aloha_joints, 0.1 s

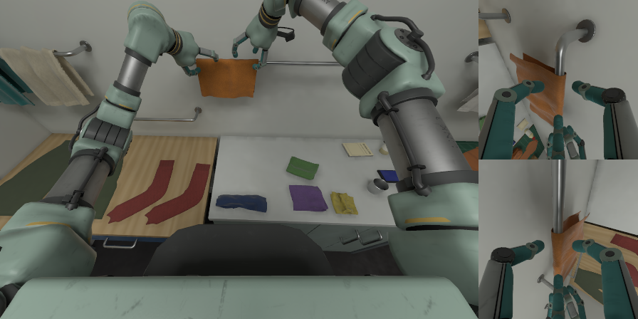R joints 103 10 -79 49 -124 86 42, 752 -43 906, 54 24 -80, -78 50 -38, 65, tips 0 -34 147, 29 17 146, -47 27 147. L joints 73 20 -35 82 70 -95 -95, 749 137 897, 78 -29 -56, 62 47 63, 65, tips 0 34 146, 29 -17 146, -47 -27 147. Torso joints 505. Base. Head 0 52. Camera 104 1 1132, 62 0 -79, 0 -100 0
[1.279, 0.352, -0.604, 1.434, 1.228, -1.657, -1.663, 0.46, 0.000, 0.034, 0.146, 0.029, -0.017, 0.146, -0.047, -0.027, 0.147, 1.791, 0.170, -1.381, 0.853, -2.171, 1.503, 0.737, 0.46, 0.000, -0.034, 0.147, 0.029, 0.017, 0.146, -0.047, 0.027, 0.147, 0.505, 0.000, 0.000, 0.000, -0.002, 0.902]

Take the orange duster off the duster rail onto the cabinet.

[1.279, 0.338, -0.606, 1.382, 1.202, -1.610, -1.710, 0.46, 0.000, 0.034, 0.146, 0.029, -0.017, 0.146, -0.047, -0.027, 0.146, 1.774, 0.153, -1.378, 0.809, -2.168, 1.480, 0.718, 0.46, 0.000, -0.034, 0.147, 0.029, 0.017, 0.146, -0.047, 0.027, 0.146, 0.505, 0.000, 0.000, 0.000, -0.003, 0.902]
